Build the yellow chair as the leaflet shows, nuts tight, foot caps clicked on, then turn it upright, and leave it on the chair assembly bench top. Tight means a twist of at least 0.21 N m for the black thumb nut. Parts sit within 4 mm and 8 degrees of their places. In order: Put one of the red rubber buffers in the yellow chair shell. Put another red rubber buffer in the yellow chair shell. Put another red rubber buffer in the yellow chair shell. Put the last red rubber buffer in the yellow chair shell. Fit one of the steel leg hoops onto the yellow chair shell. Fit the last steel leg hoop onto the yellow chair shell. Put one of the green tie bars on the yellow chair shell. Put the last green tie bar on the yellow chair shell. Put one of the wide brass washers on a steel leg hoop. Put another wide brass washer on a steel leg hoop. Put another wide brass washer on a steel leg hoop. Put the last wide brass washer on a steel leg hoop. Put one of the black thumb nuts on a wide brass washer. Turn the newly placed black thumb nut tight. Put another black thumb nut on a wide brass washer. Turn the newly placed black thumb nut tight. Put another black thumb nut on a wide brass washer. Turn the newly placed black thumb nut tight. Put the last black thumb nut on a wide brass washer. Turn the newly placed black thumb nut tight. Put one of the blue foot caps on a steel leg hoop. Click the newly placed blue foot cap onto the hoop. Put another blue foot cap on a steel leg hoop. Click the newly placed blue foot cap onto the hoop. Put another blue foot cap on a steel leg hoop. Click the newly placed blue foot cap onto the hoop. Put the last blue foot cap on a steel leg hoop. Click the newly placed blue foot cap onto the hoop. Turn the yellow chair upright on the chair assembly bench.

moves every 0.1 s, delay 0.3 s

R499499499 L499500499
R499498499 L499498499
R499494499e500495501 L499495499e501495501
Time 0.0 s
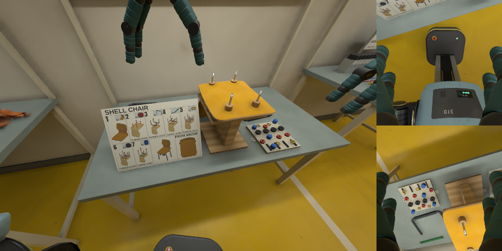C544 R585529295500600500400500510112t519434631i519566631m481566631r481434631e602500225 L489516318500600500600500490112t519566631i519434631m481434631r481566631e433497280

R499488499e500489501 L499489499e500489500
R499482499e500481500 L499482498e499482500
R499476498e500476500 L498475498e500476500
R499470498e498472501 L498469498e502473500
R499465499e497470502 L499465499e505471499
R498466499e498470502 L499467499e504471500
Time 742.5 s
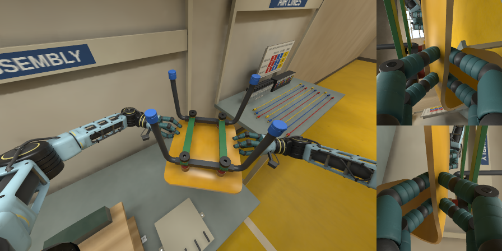C544 R547598327401507516492400496000t519489631i519505630m481506630r481490630e621559252 L488598345596517478486598512001t518511630i519494630m481493630r481511630e400572290

R497498497509500499500 L497495497509500500500
R497498498512500498500 L497494497513500499500
R497499498515500497500 L496494497516500499500
R496499498519500497500 L496493496519500498500
R496500498522500497500 L495493495521500498500
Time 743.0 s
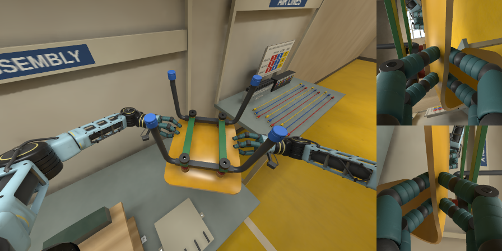C544 R547599327401506516493401492000t519489631i519505630m481506630r481490630e621560252 L488597345596517479486598516001t518511630i519494630m481493630r481510630e399572289

R496499498524500497500 L495493494523500497500
R495500498524500496500 L495493494525500497500
R495500498525500496500 L494494494526500497500
R495501498525500496500 L494494494526500497500
R495501498525500496500 L494494493525500498500
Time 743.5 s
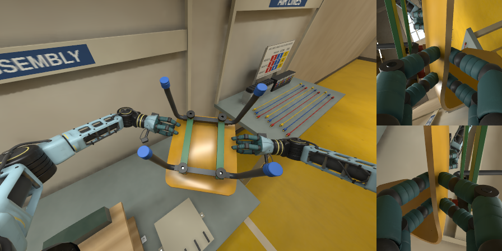C544 R546600327402505517489407465000t519489631i519505630m481506630r481490630e621561251 L487596344597518484490590542001t518511630i519494630m481493630r481510630e395572286

R496501498525500496500 L494495492525499498500
R496501498525500496500 L495495492525499497500
R496501498525500496500 L494496491525499497500
R496502499525501496500 L494497491525500497500
R495502499525501496500 L494498491525499497500
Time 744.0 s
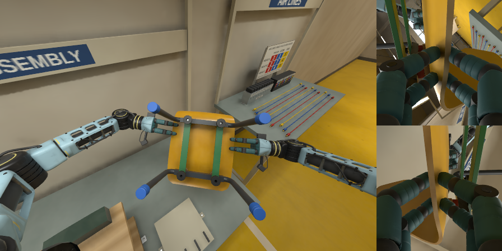C544 R544601327402504519484426435000t519489631i519505630m481506630r481490630e620563251 L485594343598517490495570571001t518511630i519494630m481493631r481510630e392573282

R495503499525500496500e497505505 L494499491525499497500
R495502498525500497500e497505505 L494500491525499497500
R495503498525500497500e497505504 L494501491526499497500
R496503498525501497500 L495502490525499497500
R496504498525501496500 L495502490525499497500
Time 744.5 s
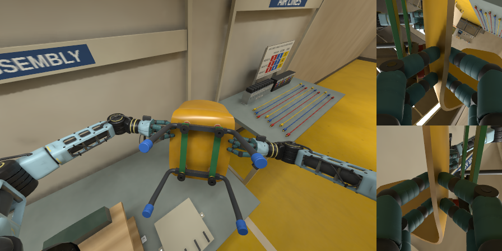C544 R543602328402503521480455413000t519489631i519505630m481506630r481490630e620566251 L483594340599514496498540591001t518511630i519494630m481492631r481510630e388575277

R496504498525501496500i500469478 L495504490525499497500
R495505498525500496500 L494505490525499497500
R495505499525500496500 L494506490525499497500
R495505499525500497500 L494506491525499497500
R496506499525501497500 L495507491525499497500
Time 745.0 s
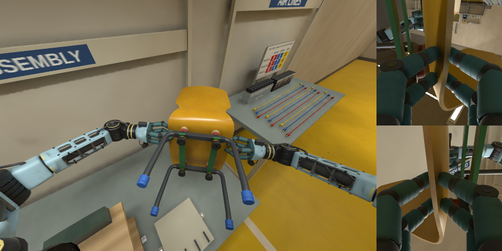C544 R541605328402500521479490403000t519489631i519505630m481507630r481491630e619568252 L481595337600509501499506600001t518511630i519494630m481492631r481510630e386577272

R496506498525501497500 L495508491526499496500
R496506499525501496500 L495509491526499496500
R496507498525501496500 L495510491526499496500
R496507499525501497500t500529482i500468477 L495511491525499496500e503511493
R496508498525500497500 L495512491525499496500e504512494
